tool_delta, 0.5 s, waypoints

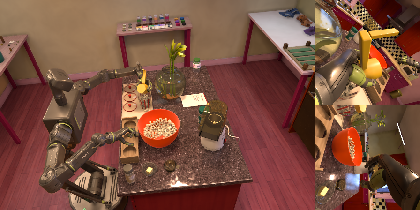R -216 1098 939, 71 70 -6, 32 -25 91, 42, tips 15 19 124, 24 75 125, 6 76 125, -10 40 66, -21 39 59. L -193 1146 1491, -31 16 -94, -95 -3 31, 67, tips 17 -6 125, 21 -88 126, 4 -89 125, -13 -90 121, -28 -85 109. Base. Camera 2267, -5 66 75, 100 7 0

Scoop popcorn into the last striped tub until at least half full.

R500500500500500500501t500499500i500500500r500500500l500500500 L503498511500457496485t500469496i500516500m500509499r501503500l500500500 B500500500
